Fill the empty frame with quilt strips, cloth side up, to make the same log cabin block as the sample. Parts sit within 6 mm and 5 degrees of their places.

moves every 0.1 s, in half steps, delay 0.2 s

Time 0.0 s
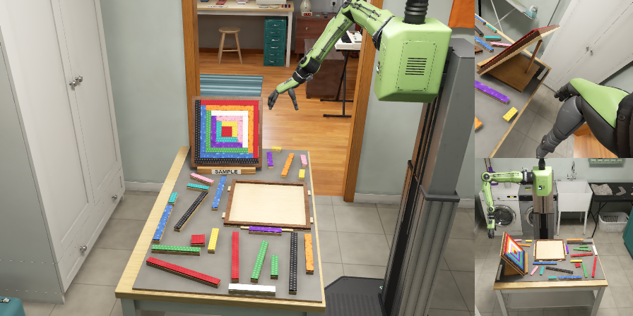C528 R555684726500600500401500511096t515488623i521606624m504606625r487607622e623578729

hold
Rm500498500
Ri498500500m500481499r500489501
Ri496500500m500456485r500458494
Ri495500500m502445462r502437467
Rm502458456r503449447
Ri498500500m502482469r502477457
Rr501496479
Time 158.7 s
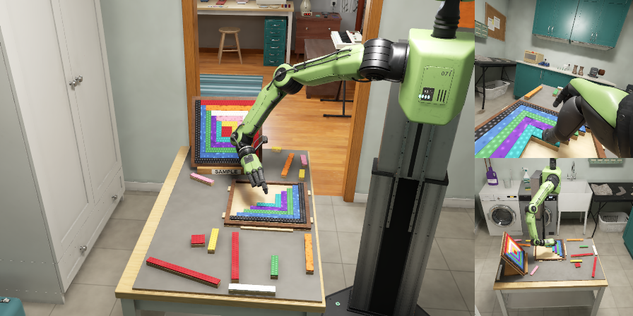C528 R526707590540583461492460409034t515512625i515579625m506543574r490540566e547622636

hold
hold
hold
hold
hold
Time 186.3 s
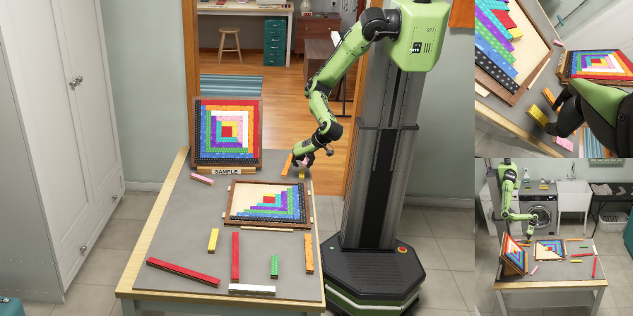C528 R568716647511592537402504519016t515525624i515570625m507543574r490540566e586654698

R499516498501500497500
R499532498499502496500
R499534498499502496500
R500530500
R501522502499500498500
R501516502499500498500
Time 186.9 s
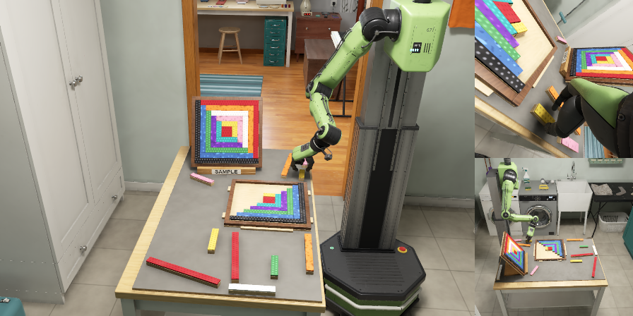C528 R567721647514592537402507519016t515525624i515570625m507543574r490540566e588656697

R500508500
hold
hold
R500500500
Rt500504500i499497500
Rt500505500i499496500
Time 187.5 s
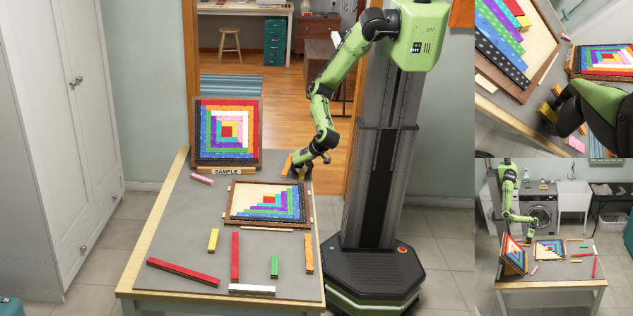C528 R568725647515592536402508520016t515525624i515570625m507543574r490540566e589656696

Ri500496500
R500500500t500504500i500495500
Rt500504500i501495500
hold
Rt501505499i501495499
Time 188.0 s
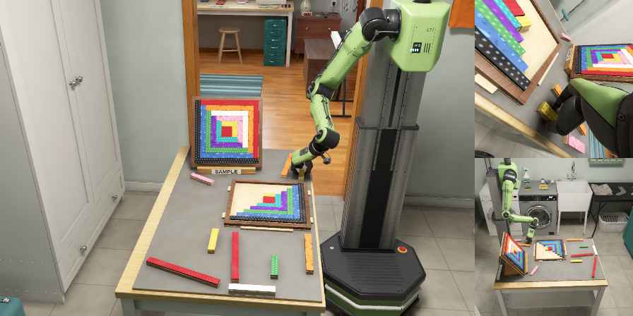C528 R567725647515592536402508520009t515530624i515565625m507543574r490540566e589656696

Rt501511496i502489496m500500497r500500497
R500498500t501516494i502484494
R500486500m500500497r500500497
R499470496499498503500t501516495i502484495m500500497r500500497
R491456472502496503500t502516495m500500497
R481448443506492501500m500500497r500500497
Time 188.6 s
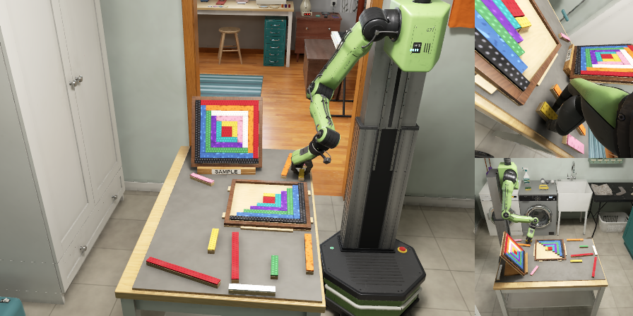C528 R567724647515592536402508519006t515532624i515563625m507544572r490540563e588656696

R472454413508488494500m500500497r500501497
R463468397508486490500
R462482391506484484500m500500497r500501497
R462492391507484481500
R463498390503482479500m500500497r500501498
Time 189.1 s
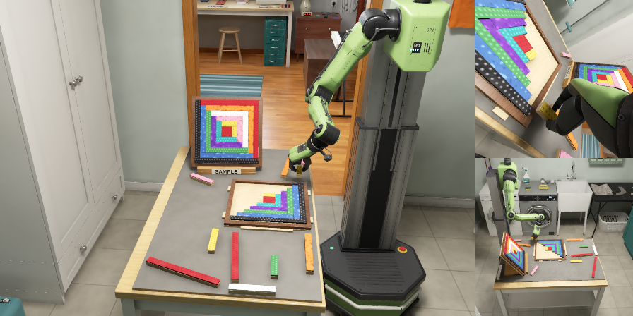C528 R561712630514590542401510511007t515532624i515563625m507544567r490541558e585656681

R468506389499478477500
R472512396496476476500
R475516408494476480500m499501499r500501500
R483514434493480486500
R492510459493486493500
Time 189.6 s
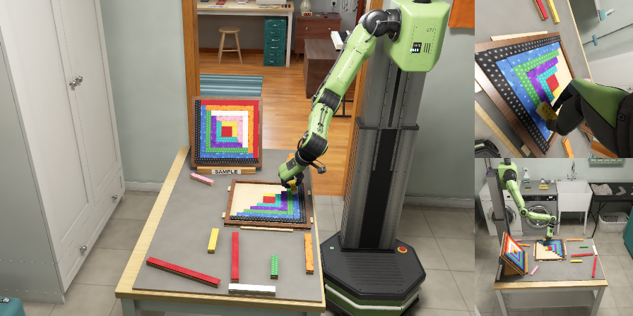C528 R552712600524584548405531494007t515532624i515563625m507544563r490542556e586650649

R497506481
R499502496497498499500
R500500500
hold
B501500499
